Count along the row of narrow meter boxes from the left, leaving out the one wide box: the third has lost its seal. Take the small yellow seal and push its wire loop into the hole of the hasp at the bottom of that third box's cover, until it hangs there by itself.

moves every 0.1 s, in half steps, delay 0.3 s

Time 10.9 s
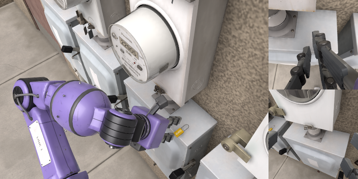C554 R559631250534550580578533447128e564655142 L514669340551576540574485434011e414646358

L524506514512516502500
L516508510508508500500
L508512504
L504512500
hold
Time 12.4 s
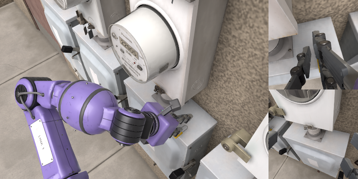C554 R559631250534550580578533447128e564655142 L521671344556572542560500420011e415647359

L474498478478474492500
L466504470476472494500
L460508464478474494500
L464512466482478496500
L472510472486484498500
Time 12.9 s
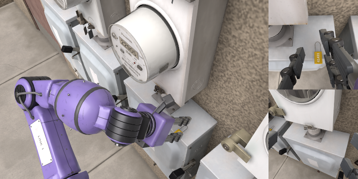C554 R559631250534550580578533447128e564655142 L516669340552576540573486433047e415646358

L486506484
L496502494498498500500
hold
hold
L514508512
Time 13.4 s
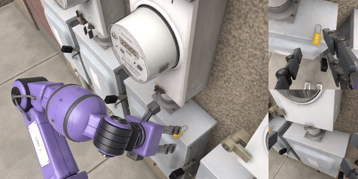C554 R558631250534550580578533447128e564655142 L509671333548579538581476447049e413646357

L528516522
L534522524
L532524522
L522520516
L510514508
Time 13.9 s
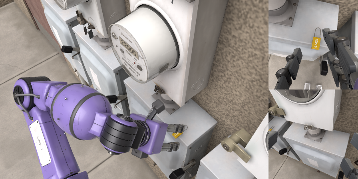C554 R558631250534550580578533447128e564655142 L513674336548579538581476447049e415646358

L504506502
hold
hold
L502504502500500500460
L502504502500500500460
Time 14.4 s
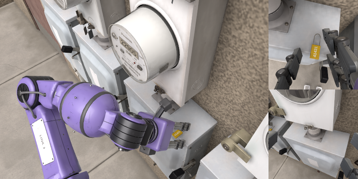C554 R558631250534550580578533447128e564655142 L517677339549579538581476447049e417646359

L500504502500500500460
L500504502500500502460
L502504504500498502466
L502502502
hold
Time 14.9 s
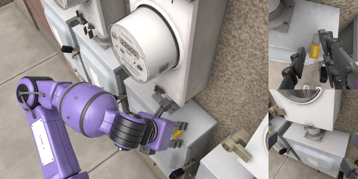C554 R558631250534550580578533447128e564655142 L517677339549579537581475446024e416647359

L500502502
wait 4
L496498502502510498500
L494494504504522494500
L488492504504528488500
L486490504506530484500
L486492504504528482500
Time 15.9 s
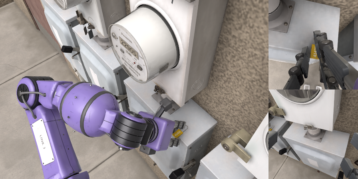C554 R559631250534550580578533447128e564655142 L517677339550579536580475445016e415647359

L490494504502524484500
L492496506502520486500e436528461
L490496508502524484500e429520443
L484494510502528480500e423524431
L482490514502530476500
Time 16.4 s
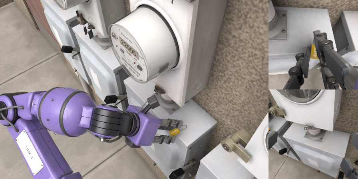C554 R558631250534550580578533447128e564655142 L514675340568569525559469426016e396657351

L482492516502530476500
L482494518500528474500
L484494520498526474500
L482494522498526472500
L480494524498524472500
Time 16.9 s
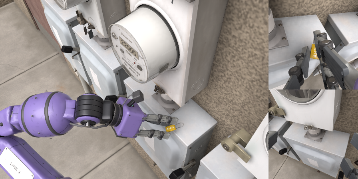C554 R558631250534549580578533447128e564655142 L510674343583555506532462413016e378665336

L480496526496522470500e494576496
L480496526496518468500
L480498528494514466500e496566488
L480498528492510466500e492536482
L480498528492502466500e482494472
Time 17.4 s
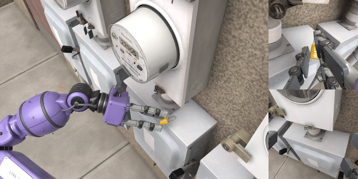C554 R558631250534550580578533447128e564655142 L505672349594530485500455411016e372682331

L482498526494496464500e478462468
L484500524496490464500e480452470
L488502524496484466500e486458476
L490500520498480468500e490468482
L492500516500478468500e496482490
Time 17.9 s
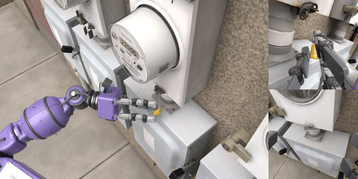C554 R558631250534550580578533447128e564655142 L499671357597497478479453414016e369688325

L494500514500476470500e500496496
L498504512502474472500e500508500
L500502508504472472500e502522506
L502504506506472474500e506534512
L504502504508472476500e512538518
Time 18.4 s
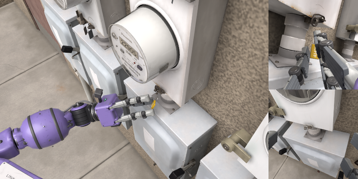C554 R559631250534550580578533447128e564655142 L496672362594467496481458411016e367681321

L508504502508472478500e516532526
L508502500508476482500e522518532
L508502498508482486500e531454556
L504502500504490492500e529434552
hold
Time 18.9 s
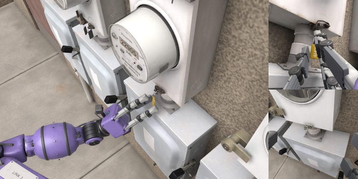C554 R558631250534550580578533447128e564655142 L497673363582445517496465406016e369689325

hold
L498500500
L500498500502498500500
L502490500504496496500e510492512
L504480500506496492500e514486520
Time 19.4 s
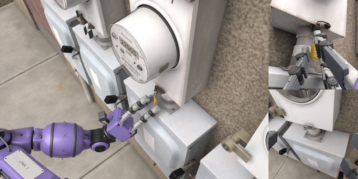C554 R559631250534550580578533447128e564655142 L498673363576439522502468405016e374681333

L504480502e512486514
L502482500e506486506
L500486498e502486502
L498486498e502486500
L498488500e502486500
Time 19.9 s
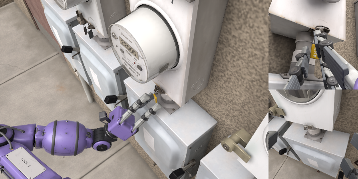C554 R559631250534550580578533447128e564655142 L499670364573436522503471404016e376679336

L500482500e504488502
L500478500e506486504
L500474500e508490506
L500474500
hold
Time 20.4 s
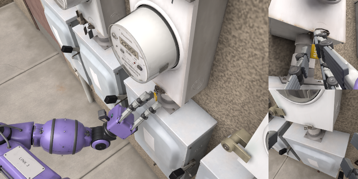C554 R559631250534550580578533447128e564655142 L499668363575437522504471404016e376675335

L500482500
L500492500e522484526
L500498500e524480528
L500504500e522484524
hold
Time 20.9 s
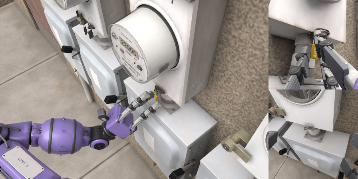C554 R559630250534550580578533447128e564655142 L499668363576439522504471404016e375674334

L500504502
L500504502502500500500
hold
hold
L500502500
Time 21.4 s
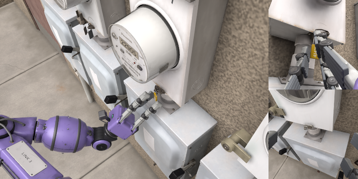C554 R559631250534550580578533447128e564655142 L499668363573435522503471404016e379670339

L500500500500500502519e500492498
hold
hold
hold
hold
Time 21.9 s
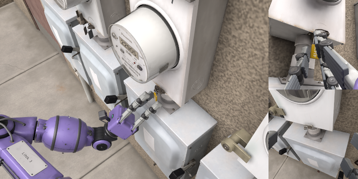C554 R559631250534550580578533447128e564655142 L499668363573435522503471404016e379670339

L500498500
L496498500500500500540
L478502494500500500540e484492478
L454506485500502500540e472480458
L424508475500510500540e463462434
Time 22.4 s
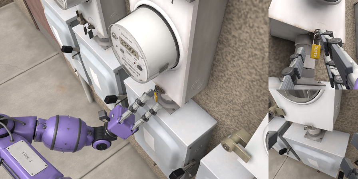C554 R559631250534550580578533447128e564655142 L499668363573435521503472404035e379669339

L402506467500518498540e467440422
L396506463500522500540e485422426
L402506463500522500540e503420442
L422502469502518498529e510434464
L444502477502512498500e514456484
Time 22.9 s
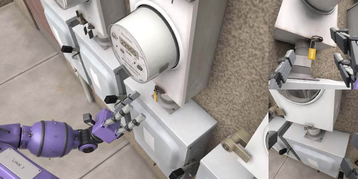C554 R558631250534550580578533447128e564655142 L483670359575436517497471404082e372661325

L468500490500506498500e510478496
hold
hold
hold
hold
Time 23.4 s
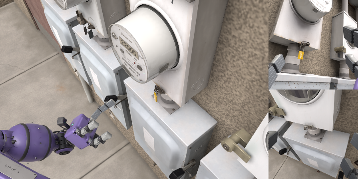C554 R558631250534550580578533447128e564655142 L465671352577436507484471406120e374645315

hold
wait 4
L500500498
hold
hold
hold
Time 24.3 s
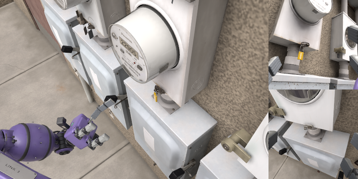C554 R559631250534550580578533447128e564655142 L465671352576436506483471406127e374646316

hold
hold
hold
hold
hold
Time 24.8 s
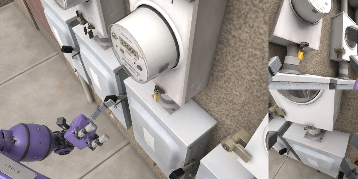C554 R559631250534550580578533447128e564655142 L465671351576436506483471406127e374646316

hold
hold
hold
hold
hold
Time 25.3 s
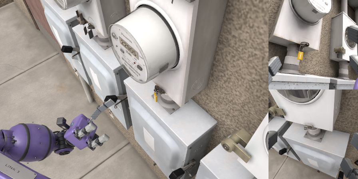C554 R559631250534550580578533447128e564655142 L465671351576436506483471406127e374646316

done
